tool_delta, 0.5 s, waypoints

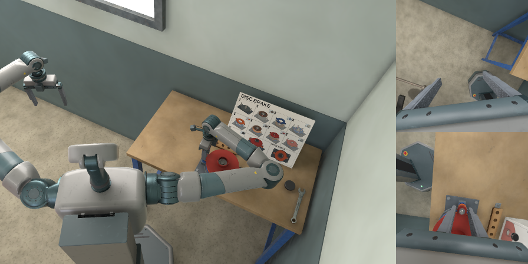R 153 1347 861, 0 100 0, 41 0 91, 37. L -628 1172 1010, 0 100 0, 100 0 9, 128. Base. Camera 1442, 7 80 60, 100 -8 0

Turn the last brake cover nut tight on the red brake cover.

R499500496500500386490 L500500500 B500500500
